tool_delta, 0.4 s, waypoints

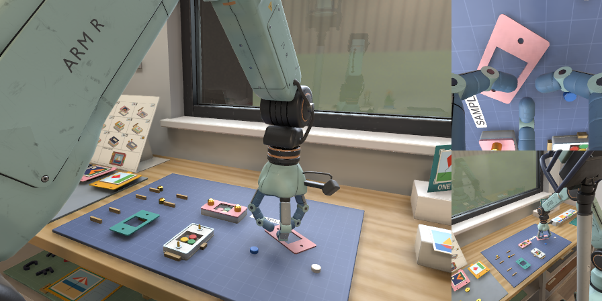R 106 310 531, -1 100 0, -88 -1 -48, 22, tips 0 -19 133, 16 9 133, -16 9 133. Base. Camera 338, 0 26 97, 100 0 0

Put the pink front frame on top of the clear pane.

R500499523501500499500t500500500i500500500m500500500
